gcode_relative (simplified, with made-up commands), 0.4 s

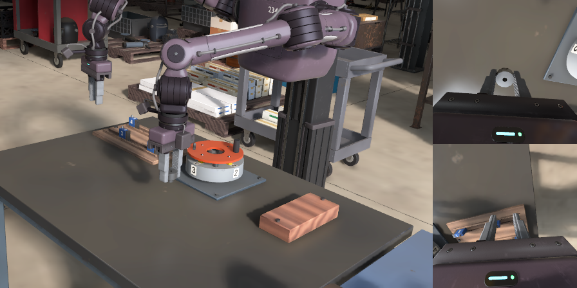R 541 -274 142, 0 0 -100, -7 -100 0, 32. L 610 208 99, 0 0 -100, -98 -21 -1, 32. Base. Camera 1352 1205 660, -62 -70 -36, -77 64 8

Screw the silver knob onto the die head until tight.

T2 G91 G1 X-65.9 Y-49.0 Z31.8 A-0.2 B-0.1 C22.6 S1.0
